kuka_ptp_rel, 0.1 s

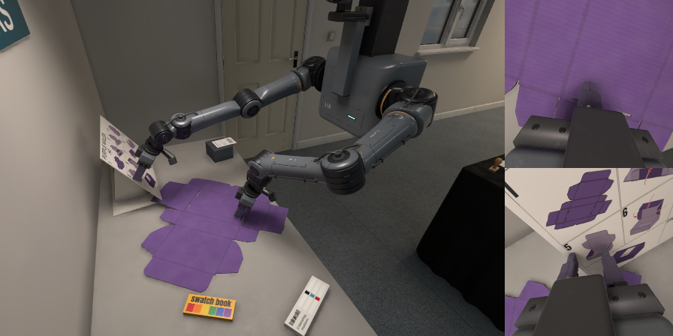R joints 68 1 -20 20 -3 -59 37, 831 -251 153, 50 -20 -84, -38 -93 -1, 42. L joints 75 17 -104 90 -51 -28 119, 514 -9 20, 33 -21 -92, -57 -82 -2, 0. Torso joints 410. Base. Camera 825 726 760, -38 -75 -55, -90 44 2

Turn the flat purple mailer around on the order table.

R: PTP_REL {A1 -0.76, A2 0.33, A3 0.06, A4 1.62, A5 -0.13, A6 -0.81, A7 0.09}
R: GRIP(41.7)
L: PTP_REL {A1 -0.04, A2 -0.03, A3 0.01, A4 0.13, A5 -0.06, A6 -0.13, A7 0.14}
L: GRIP(5.0)
